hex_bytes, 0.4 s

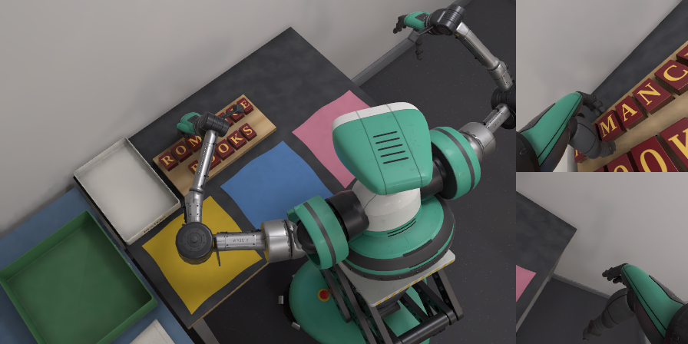R 406 1341 1078, 0 100 0, -47 0 88, 96, tips 15 -12 123, 21 106 124, 4 106 125, -13 107 122, -28 104 102. L -246 1469 834, -14 99 -10, 64 1 -77, 58, tips 14 -10 124, 24 -83 126, 6 -83 125, -10 -40 66, -22 -40 59. Base. Camera 1520, -3 90 44, 100 4 0

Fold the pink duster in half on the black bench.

8008008008008008000008008008008008008008008008008008008008008008006779086048368639D462E8008008008008008008008008008008008007FF80D80B800800800
